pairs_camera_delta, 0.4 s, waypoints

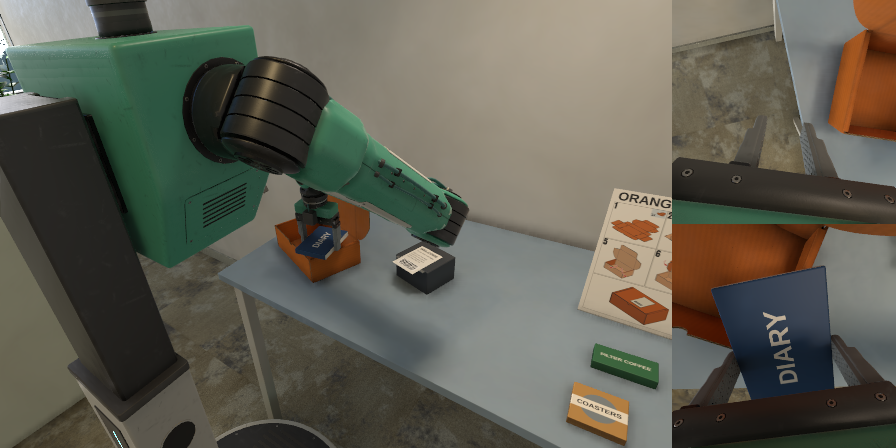R -43 50 1115, 9 87 49, 87 17 -46, 95. L -250 -126 1360, 30 76 58, 49 40 -78, 37. Base. Camera 712, -8 -87 -49

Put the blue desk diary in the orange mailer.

R: position x=-25 y=-31 z=+58 rotation rx=-2.5 ry=-26.0 rz=-14.6 grip=-8 | L: position x=+0 y=+0 z=+0 | base forward=+0 left=+0 turn_left=+0.0
